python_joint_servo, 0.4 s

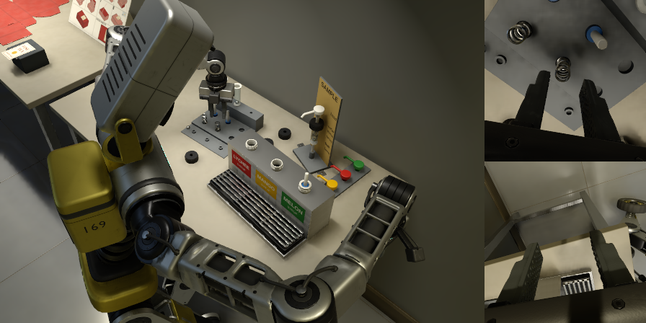R joints 124 60 -121 96 -74 87 -76, 449 -340 243, 0 0 -100, -96 -29 0, 50. L joints 94 78 -110 101 87 -74 -101, 389 422 85, 0 1 -100, 83 -56 -1, 32. Torso joints 405. Base. Camera -2 -694 1062, 28 64 -72, 92 -40 0
right.servo_j([2.157, 1.044, -2.115, 1.670, -1.294, 1.525, -1.330])
right.gripper.move(0.050)
left.servo_j([1.638, 1.369, -1.928, 1.767, 1.522, -1.289, -1.761])
left.gripper.move(0.032)
torso.move(0.405)
base.move(0.000, 0.000, 0.000)

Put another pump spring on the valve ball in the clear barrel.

left.servo_j([1.626, 1.375, -1.933, 1.778, 1.514, -1.274, -1.753])
